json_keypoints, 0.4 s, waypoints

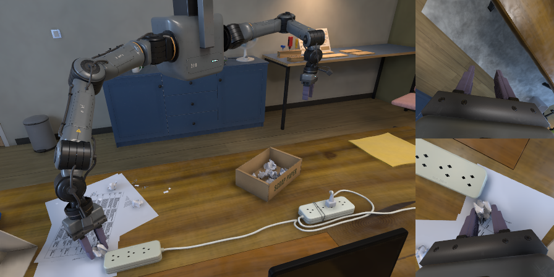R 404 -738 22, 21 2 -98, 9 -100 0, 31. L 400 433 178, 0 0 -100, 11 -99 0, 45. Base. Camera 1016 -847 624, -66 60 -45, 69 73 -4
{"right": {"points": [378.6, -740.8, 139.0, 401.5, -713.1, 21.7, 406.1, -763.7, 21.7]}, "left": {"points": [399.5, 432.8, 297.9, 403.1, 400.1, 178.0, 396.0, 465.0, 177.9]}, "base": [0.0, 0.0, 0.000]}

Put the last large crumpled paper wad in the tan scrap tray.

{"right": {"points": [382.8, -729.4, 181.3, 406.0, -717.0, 63.8, 407.8, -737.1, 63.8]}, "left": {"points": [399.5, 432.9, 298.0, 403.1, 400.2, 178.1, 396.0, 465.1, 178.0]}}
